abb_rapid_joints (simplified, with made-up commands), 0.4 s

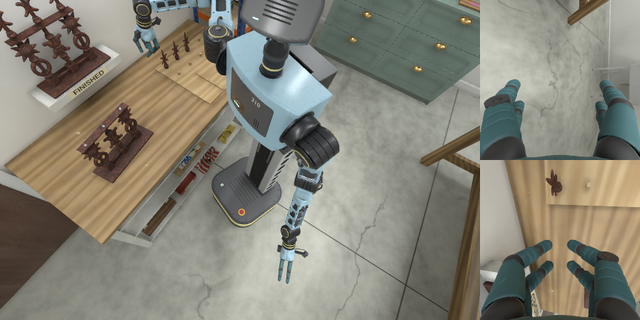R joints 89 132 -94 110 84 -75 -132, 206 -634 1059, 14 -15 -98, -34 92 -19, 21, tips 19 -19 131, 19 18 131, -19 19 131, -19 -18 131. L joints -19 4 29 49 59 12 128, 195 516 618, 41 59 -70, 69 30 66, 112, tips 19 66 131, 19 -66 131, -19 -66 131, -19 66 131. Torso joints 811. Base. Camera 438 329 1827, -30 -31 -90, -81 59 7
T_ROB_R: MoveAbsJ [89.1,132.3,-94.0,109.8,83.7,-74.8,-132.4], v10, fine, tool0;
T_ROB_R: g_MoveTo 21.0;
T_ROB_R: Set_thumb [18.5,-18.7,131.2];
T_ROB_R: Set_index [18.6,18.5,131.1];
T_ROB_R: Set_middle [-18.6,18.7,131.0];
T_ROB_R: Set_ring [-18.6,-18.5,131.2];
T_ROB_L: MoveAbsJ [-19.4,4.2,29.0,48.6,58.7,12.0,128.4], v10, fine, tool0;
T_ROB_L: g_MoveTo 111.7;
T_ROB_L: Set_thumb [18.6,66.1,131.1];
T_ROB_L: Set_index [18.6,-66.1,131.0];
T_ROB_L: Set_middle [-18.6,-66.1,131.0];
T_ROB_L: Set_ring [-18.6,66.1,131.0];
Set_torso [810.7];
Set_base [0.0,0.0,0.0];

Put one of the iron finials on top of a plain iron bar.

T_ROB_R: MoveAbsJ [89.5,127.1,-102.0,82.0,91.8,-75.5,-154.6], v300, fine, tool0;
T_ROB_R: g_MoveTo 21.9;
T_ROB_R: Set_thumb [18.5,-18.4,131.1];
T_ROB_R: Set_index [18.6,19.1,131.2];
T_ROB_R: Set_middle [-18.6,19.3,131.2];
T_ROB_R: Set_ring [-18.6,-18.8,131.5];
T_ROB_L: MoveAbsJ [-19.3,4.2,29.1,48.7,58.7,12.0,128.2], v10, fine, tool0;
T_ROB_L: Set_ring [-18.6,66.2,131.0];
